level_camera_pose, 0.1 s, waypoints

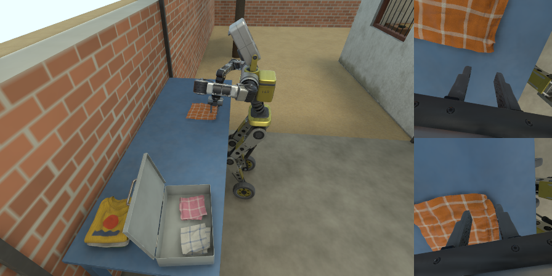R 81 915 1635, -9 100 2, 99 9 -15, 40. L 45 916 1397, -8 100 2, 98 9 -15, 40. Base. Camera 1013, -1 65 76, 100 1 0
R520729659491600502599509485040 L511729599492600502598509485040 B500500500

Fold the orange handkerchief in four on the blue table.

R518729659492600502599509490040 L511729600492600501599508490040
